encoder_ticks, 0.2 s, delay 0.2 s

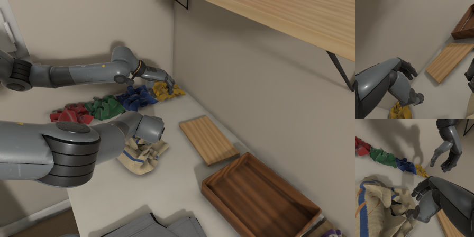R joints 65 16 -94 62 96 -12 -16, 583 128 75, 1 21 -98, 43 88 19, 36, tips 17 20 124, 26 73 125, 6 73 125, -15 73 121. L joints 19 25 -19 86 11 -50 17, 680 259 175, 22 7 -97, -97 14 -21, 49, tips 17 -14 123, 27 -79 124, 6 -80 124, -16 -80 121. Torso joints 794. Camera 405 -538 740, 31 70 -64, 92 -38 3
2787,2235,974,2757,3143,1912,1864,36,17,20,124,26,73,125,6,73,125,-15,73,121,2260,2333,1837,3032,2178,1484,2242,49,17,-14,123,27,-79,124,6,-80,124,-16,-80,121,794

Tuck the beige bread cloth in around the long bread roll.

2685,2299,1056,2879,2623,1874,2281,36,17,20,124,26,73,125,6,73,125,-15,73,121,2259,2333,1837,3033,2177,1484,2243,49,17,-14,123,27,-79,124,6,-80,124,-16,-80,121,794
